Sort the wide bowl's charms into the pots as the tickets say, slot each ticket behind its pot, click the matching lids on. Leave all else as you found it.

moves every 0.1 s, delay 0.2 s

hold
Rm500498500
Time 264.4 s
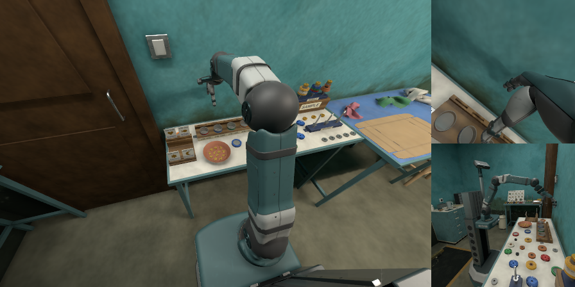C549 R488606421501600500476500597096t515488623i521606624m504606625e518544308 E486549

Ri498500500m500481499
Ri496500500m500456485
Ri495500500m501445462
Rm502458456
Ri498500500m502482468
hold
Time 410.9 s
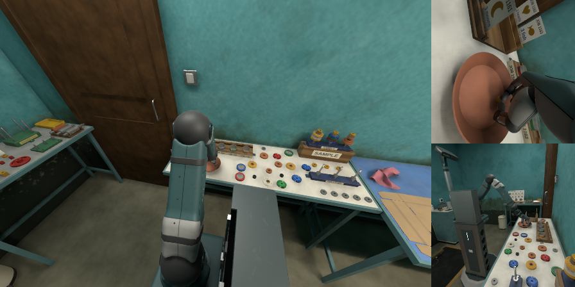C539 R492675413536593512468500595002t518534606i518557608m506544565e478555327 E421539

R498468515499509508500
R495473528499511511500
R492486540499512512500
R490496546498513513500
R489500548498513513500
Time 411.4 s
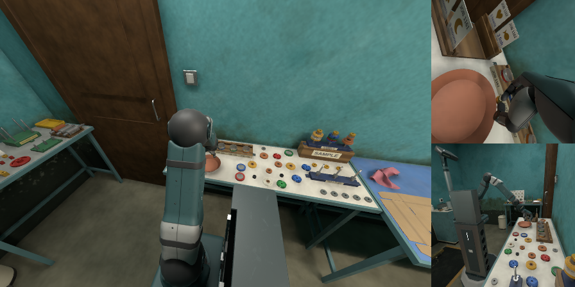C539 R491662420526596507480498598002t518534606i518557608m506544565e477552323 E421539

R490501545499512512500
R491503539500511510500
R493507529500509508500
R495512518500505505500
R498511509501502502500
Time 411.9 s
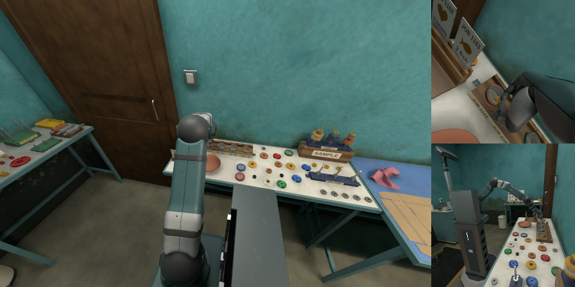C539 R484662445503600500506500600002t518534606i518557608m506544565e477567340 E421539

R499505503
hold
R500500499500500500500
R500500500
hold
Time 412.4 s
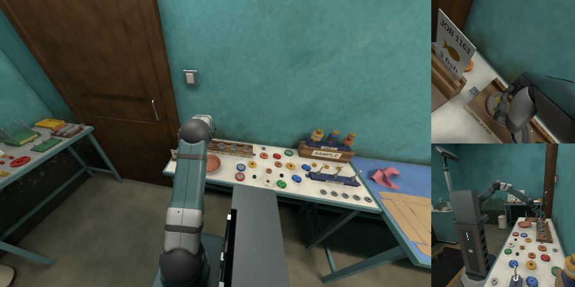C539 R483665449500600500509500600002t518534606i518557608m506544565e477570343 E421539

Rt500501499i500498499
Rt500499500i500499500
Rt500497501i500502500
Rt500495501i499505500
Rt500492501i499511500m500500502
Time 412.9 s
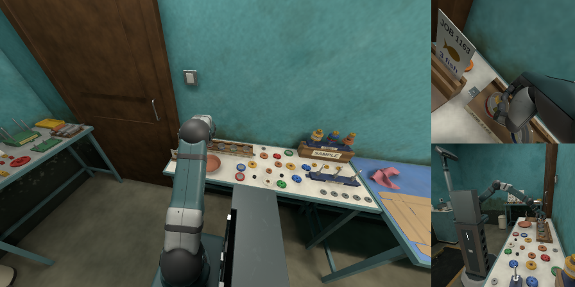C539 R483665449500600500509500600003t518533606i518556608m506544565e477570343 E421539

Rt500496500m500500506
Rt499498499m500499507
Rm500500506
Rm500500504
hold
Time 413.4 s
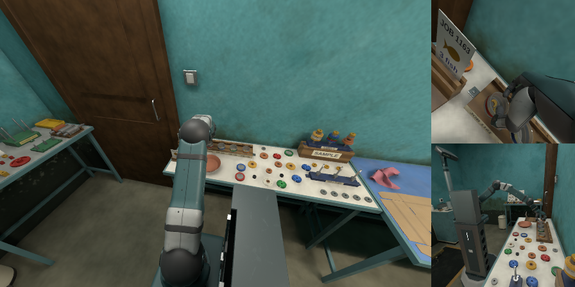C539 R483665449500600500509500600014t517527606i517567608m506543572e477570343 E421539

R500496500
R500488500m500500501
R500482500
R500479500
R500482500
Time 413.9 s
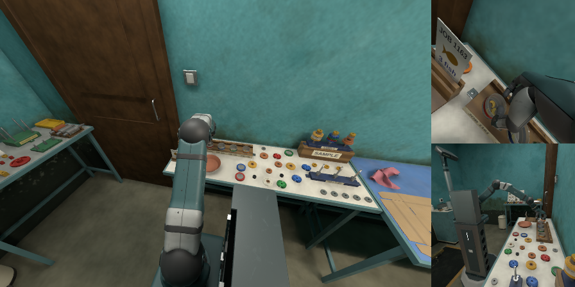C539 R483661449500600500509500600014t517527606i517567608m506544574e477568341 E421539

hold
R500498500
hold
hold
Rt500499502i500501502m500500501
Rt501494509i499508510m499501511
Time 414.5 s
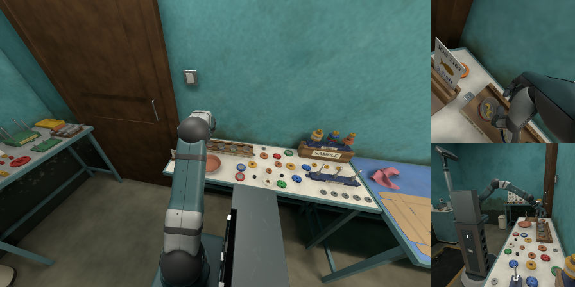C539 R483656449500600500509500600014t517527606i517567608m506544574e477566340 E421539

Rt501483517i500523517m498512533
Rt500470516i502531514m498541547
Rt498470508i504525505m499554538
Rt499478500m500545517
Rt498490498i503506498m500524502
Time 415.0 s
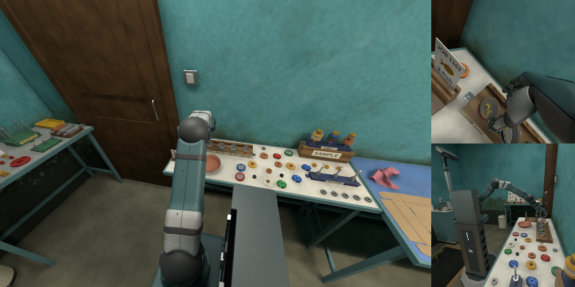C539 R483656449500600500509500600063t518504625i518597626m504566617e477566340 E421539

Rt499495499m500514499
Ri501506498m500508500
R500497500t499514501i500494500m500489500
R500487500500501501500t500516501i500490500m500488500
R500476499501502501500t500514501i500490500m500489500
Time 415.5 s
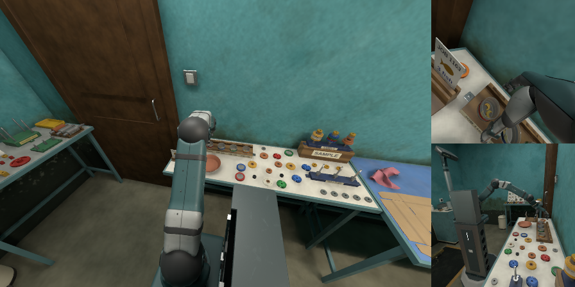C539 R483656449500600500509500600096t515491624i521601626m504603625e477566340 E421539

R499466499502502502500t500511500i500491499m500488500
R495462499502503503500t500512500i500489500m500488500
R483466497503504505500t500512500i500489500m500488500
R470475495504504507500t500511500i500488500m500488500
R462487494505504508500t500509500i500488500m500488500
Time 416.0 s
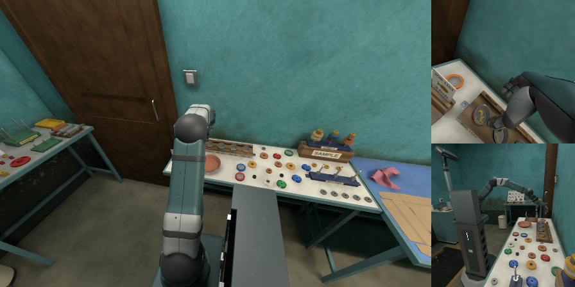C539 R480639448495600504515497599055t515513625i521583626m504582625e475560333 E421539

R459496494505504509500t500509500i500488500m500488500
R460501494505503509500t500509500i500488500m500488500
R465501495504502508500t500510500i500494500m500495500
R472501496503502506500t500504500i500494500m500496500
R479500497502501505500t500504500
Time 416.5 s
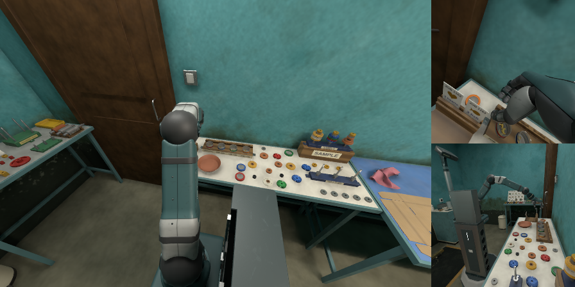C539 R459636446481597514522491597024t515527625i521566626m504565626e469555328 E421539

R489500498t500503499i500496499m500497499
Rt500501500i500499500m500499500
Rt500501500
hold
R500503500t500501500i500499500m500499500
R499510499t500505499i500496499m500497499
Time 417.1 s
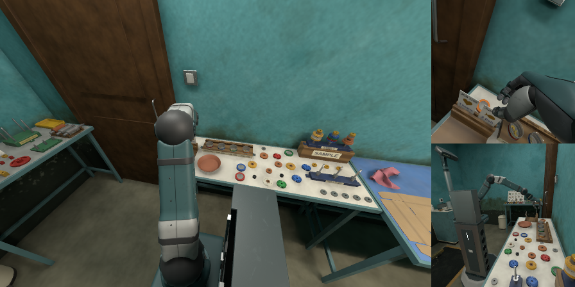C539 R454636445477596516524490597017t515530625i521563626m504563626e468554327 E421539

R499518498t500502500i500498500m500499500
R499522498t500505499i500497499m500498499
R500522499t499500500i500501500m500500501
R500519500i500501500m500499500
R500514500t500499500i500501500
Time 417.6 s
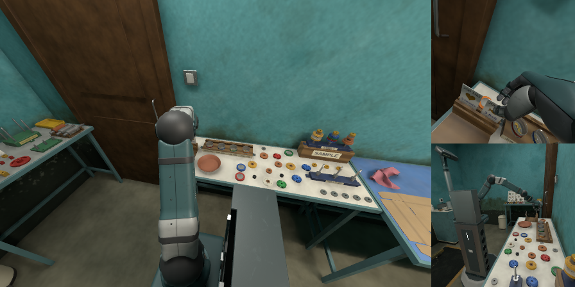C539 R453644444477596516524490597011t515535624i521559625m504561625e467557330 E421539

hold
hold
R501500500
hold
R500500500
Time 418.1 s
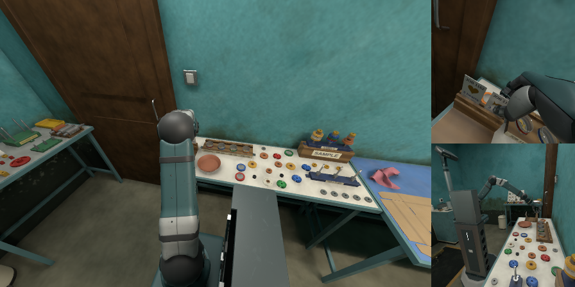C539 R453649444477596516524490597011t515534624i521560625m504560625e467558331 E421539

Rt500501500m500498500
Rt500503500i500497500m500495500
hold
Rt500503501i500497501m500495500
Rt500503500i500496500m500495500
Rt500504500i500496500m500495500
Rt500505500i500494500m500499500
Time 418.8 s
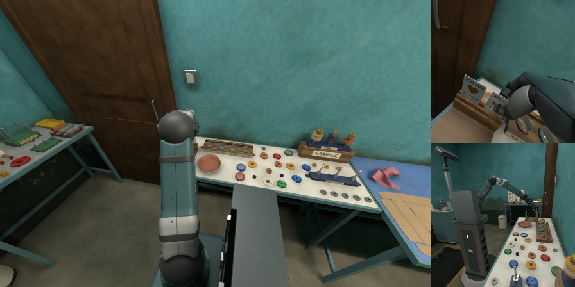C539 R453649444477596516524490597004t515537624i521557626m504555625e467558331 E421539

Rt500503500
Rt500503499i500499499m500498499
R500498500t500506497i500497498m500495498
R500494500t501509496i499496497m500494497
R500489500
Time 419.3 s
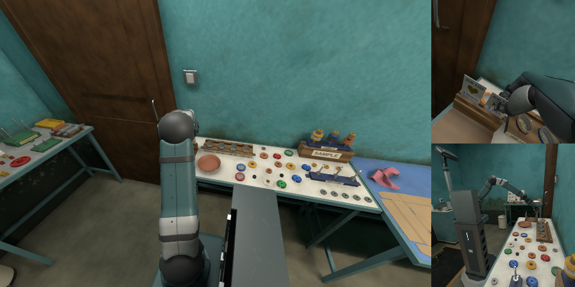C539 R453649444477596515524490597000t515539625i521553626m504553626e467558331 E421539

R500485500t501510497i499495498
R500478500t501509497m501495498
R500473500
R500466500i500494498
R500460500
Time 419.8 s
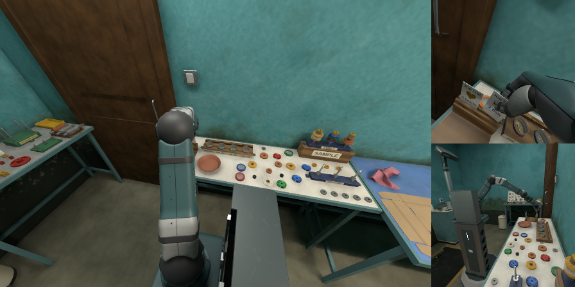C539 R453640444477596516524490597000t515541624i520553625m504551625e468555327 E421539

R500461499
R500467500
R500480500
R500493500
hold
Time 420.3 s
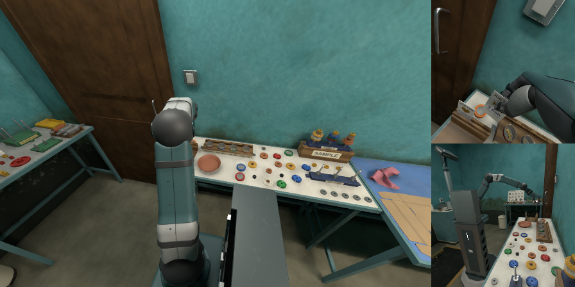C539 R453621444477596516524490597000t516540624i521553625m504551625e468551322 E421539

hold
hold
B495500500
B485500500
B471500500
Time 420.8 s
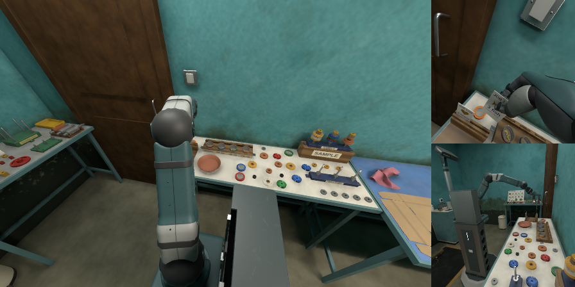C539 R454621444477596515524490597000t516540624i521553625m504551625e469551322 E421539

B458500499
B448500499
B442500499
B440500499
B441500499
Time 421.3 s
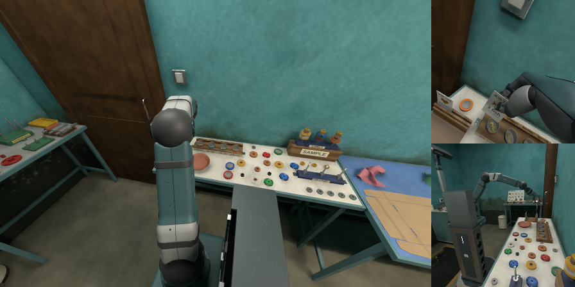C539 R454621444477596516524490597000t516540624i521553625m505551625e468551322 E421539

B445500499
B452500499
B462500500
B474500500
B488500500
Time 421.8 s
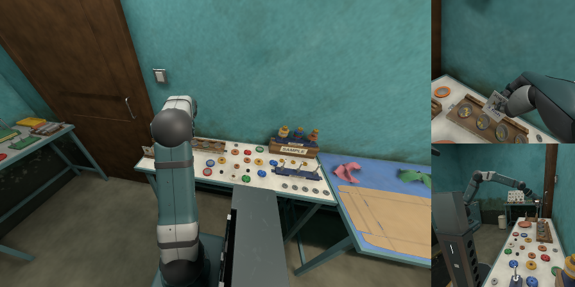C539 R453621444476596516524490597000t516540624i521553625m505551625e467551322 E421539

hold
hold
R506510508500500499500 B500500500
R514520516500500498500
R518529524499500497500
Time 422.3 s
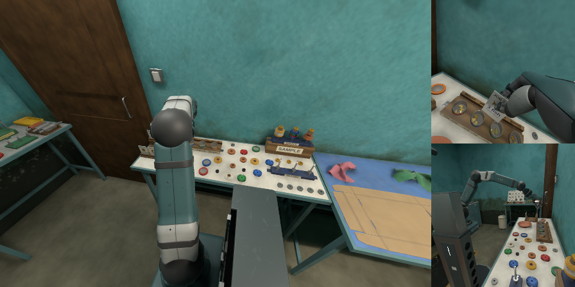C539 R454622446477596516523490597000t516540624i521553625m505551625e468552324 E421539

R520534527499500496500
R523537528500500496500
R523537527500500496500
R519534524500500497500
R516530519500500497500
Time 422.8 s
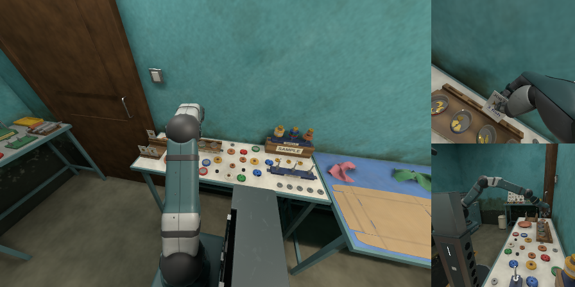C539 R465641459483598514522490597000t516540624i521553625m505551625e471565339 E421539

R511523513t499509497i500495498
R507517508500500499500
R504509503
hold
hold
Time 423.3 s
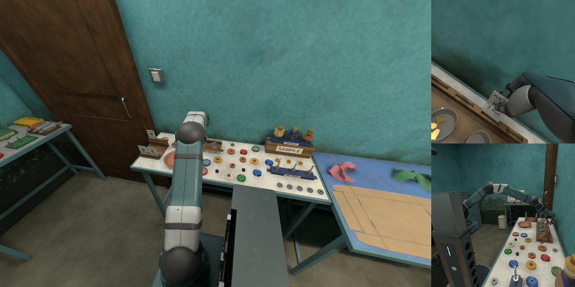C539 R471652466486598513522490597000t515540624i521553625m504551625e473575347 E421539

hold
R499499500500497497500
R498498500499494494500
R498498499499493494500
R498499499499493494500
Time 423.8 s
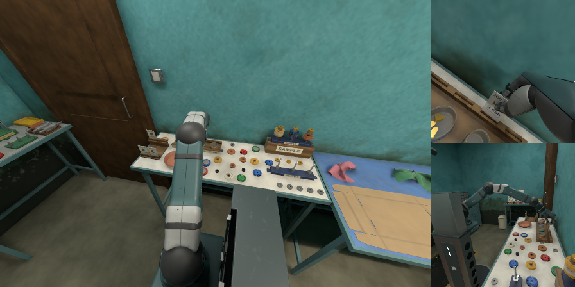C539 R471652466489599512518490598000t515540624i521553625m504551625e473575347 E421539

hold
hold
hold
R500501501500499499500
R500504502
R500508501
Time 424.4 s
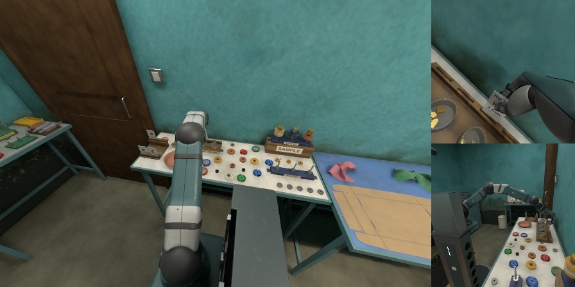C539 R470652466494599511510490599000t515540624i521553625m504551625e472575347 E421539

R499510500
R500510500
R500508500
hold
R500501499
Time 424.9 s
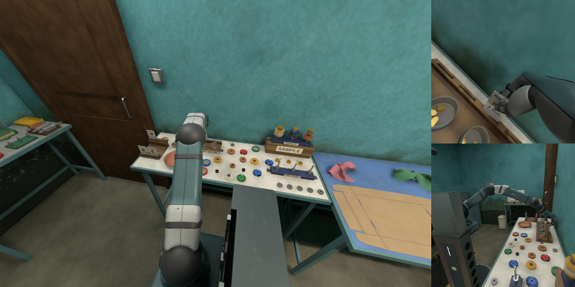C539 R470656466495599510509490599000t515540624i521553625m504551625e472577349 E421539

hold
hold
Rt500507498i500497499m500497499
Rt500502499i500499499m500499499
R500499500t500499500i500501500m500501500
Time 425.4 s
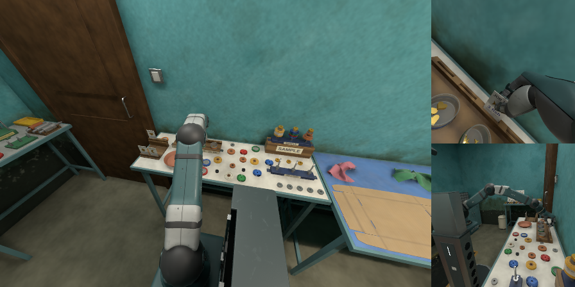C539 R470657466495599510509490599000t515540624i521553625m504551625e472577349 E421539

Rt500497500i500503500m500503500
Rt500495500i500505500m500505500
Rt500491500i500509500m500510500
Rt500494500i500507500
hold
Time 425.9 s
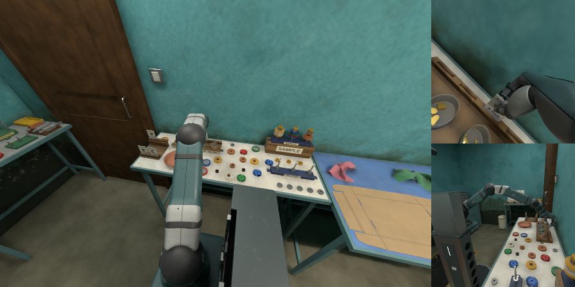C539 R470657466495599510509490599008t515535624i521559625m504557625e472577349 E421539

hold
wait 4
R500499500
R500498500
R500493500
R500488500
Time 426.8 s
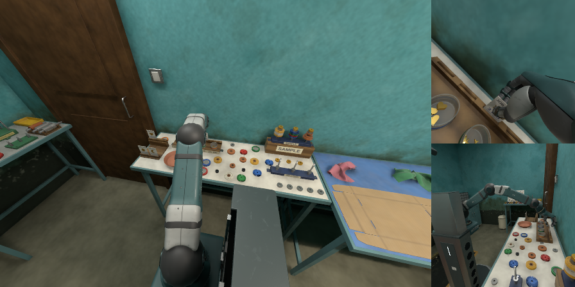C539 R470656466495599510509490599017t515531624i521563625m504563626e472577348 E421539

R500481500
R501478498
R504483491500499498500
R509490482500498497500
R516495471500499497500
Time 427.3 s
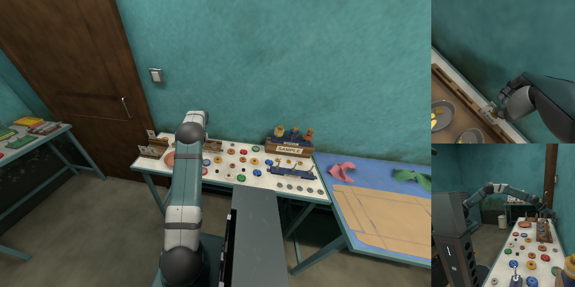C539 R471648465495599511509490599017t515531624i521563625m504563626e473572345 E421539

R520498463500500497500
R522499460499501497500
R523500459499502498500
R523500458499502498500
R524499457499502498500
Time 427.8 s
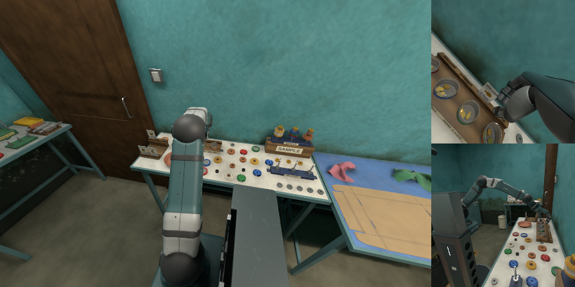C539 R479646450500599511508489599017t515531624i521563625m504563626e475561335 E421539

R524499458499502498500
R524500458499503498500
R524500458499503498500
R524500459499503497500
R523500461499503497500
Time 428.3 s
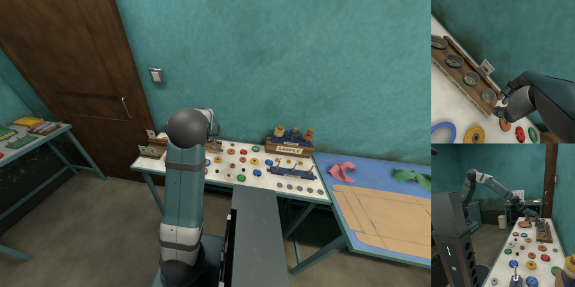C539 R493646424505599510513489599017t515531624i521563625m504563626e478548315 E421539

R522500464499504498500
R519500469499503498500
R514500476499503499500
R508500487
hold
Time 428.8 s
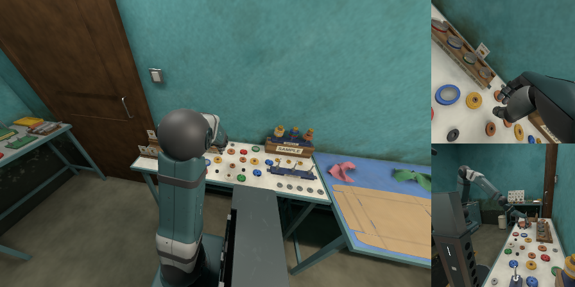C539 R503646405510599509518489598017t515531624i521563625m504563626e478543303 E421539

hold
R501500500
hold
hold
hold
R501500500
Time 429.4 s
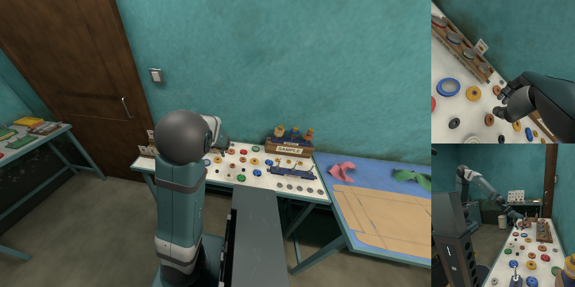C539 R505646403510599509519490598017t515531624i521563625m504563626e478542302 E421539

hold
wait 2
B502500500
B508500500
B517500500
B526500500
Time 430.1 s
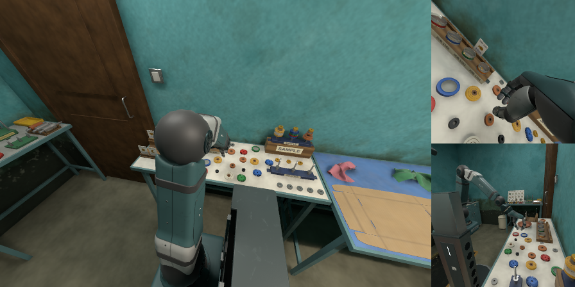C539 R505646403510599509519490598017t515531624i521563625m504563626e477542302 E421539

B535500501
B543500501
B550500501
B555500500
B560500500
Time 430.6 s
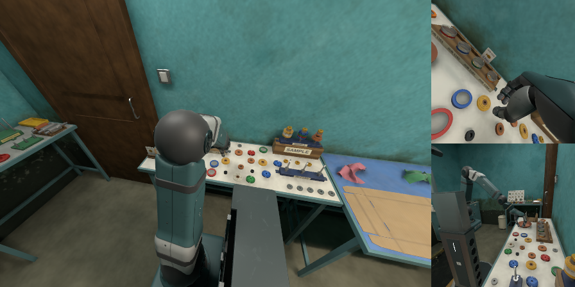C539 R505646403510599509519490598017t515531624i521563625m504563626e475542303 E421539

B565500501
B568500501
B569500501
B569500500
B568500501
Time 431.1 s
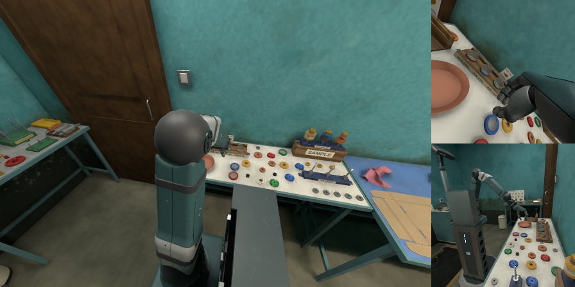C539 R505646403510599509519490598017t515531624i521563625m504563626e475542303 E421539

B565500501
B562500501
B557500500
B552500500
B545500500
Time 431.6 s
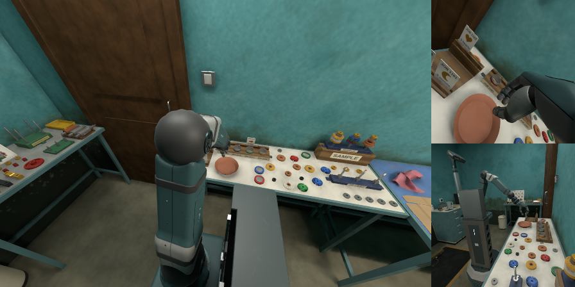C539 R505646403510599509519490598017t515531624i521563625m504563626e476542303 E421539

B538500500
B530500501
B521500501
B512500500
hold
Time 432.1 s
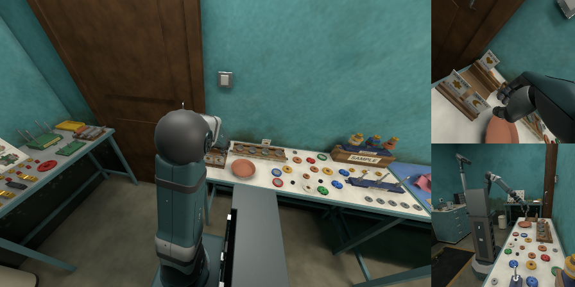C539 R506646402510599509519490598017t515531624i521563625m504563626e478542302 E421539

hold
hold
hold
hold
hold
